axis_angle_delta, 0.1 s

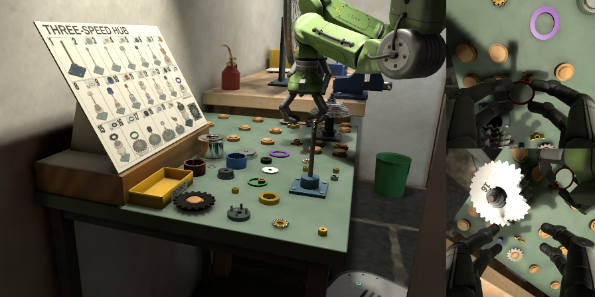R 330 9 940, -1 0 -100, 39 92 0, 64, tips 19 -40 147, 18 40 146, -18 40 146, -18 -40 146. L 275 129 863, 0 0 -100, 93 38 0, 23, tips 18 21 130, 18 -19 130, -18 -17 130, -18 19 130. Base. Camera -244 1046 1111, 64 -71 -30, -74 -67 1

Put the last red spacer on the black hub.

right position: 4.6 -1.1 -2.9; rotation: -0.03 -0.07 -1.00 6.0; gripper: 6.4; thumb: 0.0 0.0 0.0; index: 0.0 0.0 0.0; middle: 0.0 0.0 0.0; ring: 0.0 0.0 0.0
left position: -0.4 -2.6 3.0; rotation: -0.47 0.88 0.05 0.2; gripper: 0.9; thumb: 0.0 -0.2 -0.1; index: 0.0 0.5 -0.2; middle: 0.0 0.4 -0.2; ring: 0.0 -0.5 -0.2
base: 0.0 0.0 0.0
